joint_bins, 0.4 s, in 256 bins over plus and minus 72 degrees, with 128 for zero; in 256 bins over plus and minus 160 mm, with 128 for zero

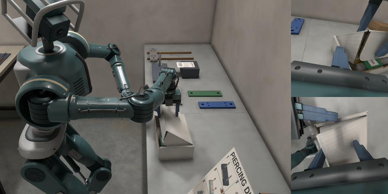R joints 85 2 -94 70 85 -84 -21, 492 53 126, 4 0 -100, 100 1 4, 72. L joints 55 51 -101 116 -38 -52 107, 492 126 86, 90 -35 -25, -36 -93 0, 0. Torso joints 392. Base. Camera 335 -964 889, 4 84 -55, 100 -5 0

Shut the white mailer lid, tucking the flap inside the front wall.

128 132 122 143 116 136 142 171 128 128 128 129 129 128 128 0 127 128 128 128
